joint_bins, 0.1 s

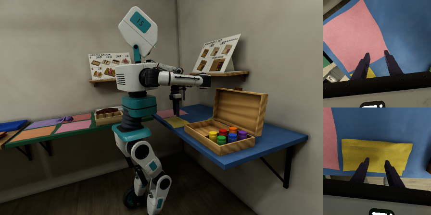R joints 81 22 -92 117 -100 90 -70, 333 -42 866, 0 -1 -100, -26 -97 1, 49. L joints 109 25 -117 82 -69 75 -70, 526 146 932, -1 0 -100, 87 -50 0, 46. Torso joints 357. Base. Camera -401 -1083 1234, 49 84 -23, 85 -51 -8

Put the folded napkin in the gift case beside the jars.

126 126 125 126 125 126 125 98 127 127 129 122 128 130 123 86 128 128 128 128
